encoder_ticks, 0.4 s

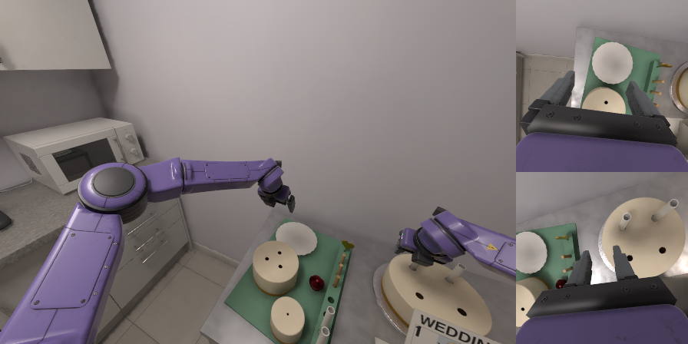R joints 126 51 49 102 63 69 45, 611 -289 238, 49 -11 -87, -22 -98 0, 40. L joints 121 25 55 81 86 60 24, 669 118 274, 48 -10 -87, -20 -98 0, 94. Torso joints 759. Base. Camera 136 28 720, 82 27 -50, 31 -95 0
3480,2625,2605,3206,2763,2835,2564,40,3427,2333,2670,2974,3031,2735,2324,94,759,0,0,2048

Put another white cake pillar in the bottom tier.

3530,2554,2629,3388,2699,2956,2805,40,3427,2333,2670,2974,3030,2734,2324,94,759,0,0,2048
